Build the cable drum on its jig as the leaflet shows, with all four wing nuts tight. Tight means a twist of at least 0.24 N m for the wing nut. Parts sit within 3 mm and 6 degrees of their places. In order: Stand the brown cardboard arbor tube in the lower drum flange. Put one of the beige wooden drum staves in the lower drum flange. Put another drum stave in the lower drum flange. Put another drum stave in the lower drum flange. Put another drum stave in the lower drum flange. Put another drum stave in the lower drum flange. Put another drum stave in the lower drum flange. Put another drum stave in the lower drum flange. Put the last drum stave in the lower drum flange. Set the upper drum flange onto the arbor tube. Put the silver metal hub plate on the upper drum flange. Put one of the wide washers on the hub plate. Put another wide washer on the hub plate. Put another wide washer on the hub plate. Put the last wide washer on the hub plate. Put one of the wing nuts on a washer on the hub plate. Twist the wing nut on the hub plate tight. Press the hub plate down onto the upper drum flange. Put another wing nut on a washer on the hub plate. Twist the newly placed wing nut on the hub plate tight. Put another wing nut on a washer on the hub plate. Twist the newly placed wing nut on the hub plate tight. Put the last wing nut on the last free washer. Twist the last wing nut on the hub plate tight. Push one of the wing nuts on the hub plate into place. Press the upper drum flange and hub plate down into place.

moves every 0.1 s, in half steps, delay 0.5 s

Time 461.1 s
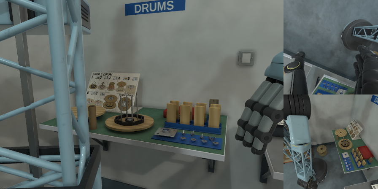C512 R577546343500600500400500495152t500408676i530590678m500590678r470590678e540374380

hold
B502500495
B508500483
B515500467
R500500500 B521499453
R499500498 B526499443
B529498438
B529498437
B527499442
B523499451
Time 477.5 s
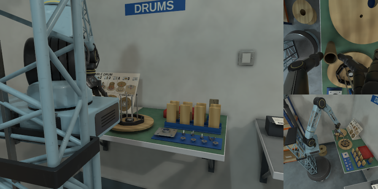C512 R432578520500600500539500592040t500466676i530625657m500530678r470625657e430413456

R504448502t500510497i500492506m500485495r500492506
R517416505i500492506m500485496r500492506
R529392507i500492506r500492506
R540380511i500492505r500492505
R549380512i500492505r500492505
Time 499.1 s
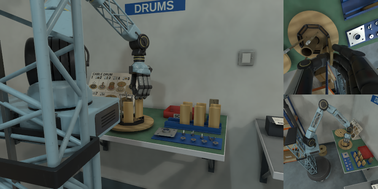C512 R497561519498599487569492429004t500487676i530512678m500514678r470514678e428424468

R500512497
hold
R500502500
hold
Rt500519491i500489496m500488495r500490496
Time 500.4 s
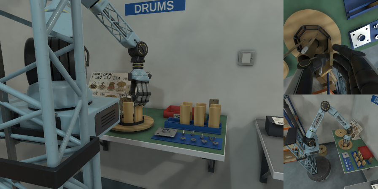C512 R495571520499599487568491427007t500485676i530513679m500515679r470515678e428428473

Rt500488500i500511500m500510500r500511500
Rm500506500r500507500
Rr500502500
R500496500
R501476504
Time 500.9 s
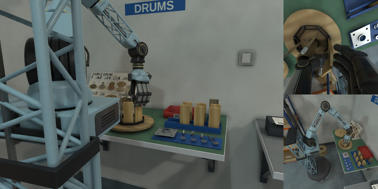C512 R495571520499599487568491427016t500480675i530518678m500520678r470520678e428429473

R508450509500496500500
R529430507502476499500
R552424504506452498500
R570442497506434498500
R581466491506424498500e558464470
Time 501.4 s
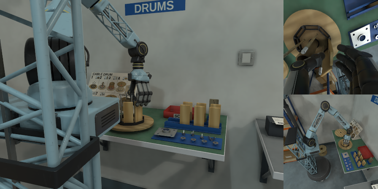C512 R495570520499599487568491427033t500471676i530527678m500527678r470528678e428428473

R581490491507424499500e566474477
R579504490507428499500
R576512489507432499500
R571514492507436502500
R566514493507440502500
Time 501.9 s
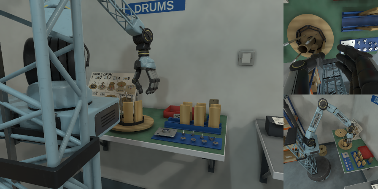C512 R508554521505599491591492458034t500470676i530527678m500528678r470527678e434419464

R565512491507444502500
R562514491507444505500
R563514492507444505500
R565514491505444503500
R563514492504444505500
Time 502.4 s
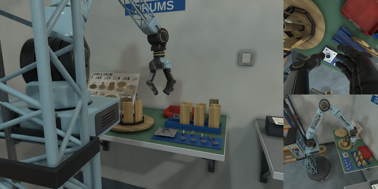C512 R529556519507600502597493522034t500470676i530527678m500528678r470527678e454414459

R565516494505442506500
R566518493505444506500
R551522492504456505500e562526501
R530524496503472503500
R510518500501488502500
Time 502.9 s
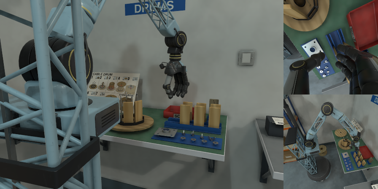C512 R546559517501600508572494569034t500470676i530527678m500528678r470527678e476415455

R504506499
hold
hold
R498514501500498500500t500501500i500498500m500499500
R500528500t500504500i500494500m500495500r500496500
